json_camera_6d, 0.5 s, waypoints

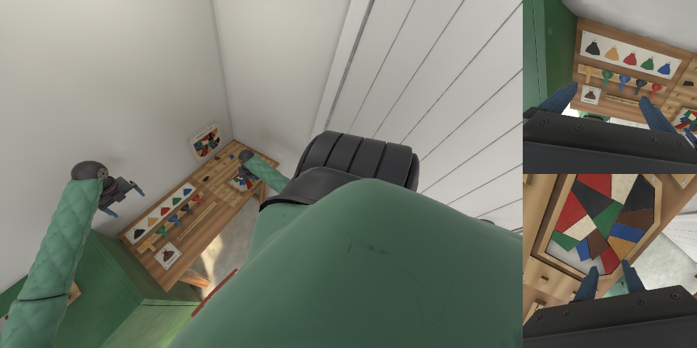R -76 41 1070, 0 60 80, 98 -17 12, 42. L -564 126 740, 0 61 79, 57 -65 50, 110. Base. Camera 930, 0 -61 -80
{"right": {"position": [-0.076, 0.041, 1.070], "rotation": [-0.209, -0.783, 0.586, 0.978, -0.168, 0.125], "gripper": 0.042}, "left": {"position": [-0.564, 0.126, 0.740], "rotation": [-0.825, -0.451, 0.340, 0.565, -0.654, 0.503], "gripper": 0.110}, "base": [0.000, 0.000, 0.000]}

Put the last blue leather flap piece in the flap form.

{"right": {"position": [-0.151, -0.055, 1.139], "rotation": [0.292, -0.860, 0.418, 0.950, 0.212, -0.227], "gripper": 0.048}, "left": {"position": [-0.564, 0.126, 0.741], "rotation": [-0.825, -0.451, 0.341, 0.565, -0.654, 0.504], "gripper": 0.110}, "base": [0.000, 0.000, 0.000]}
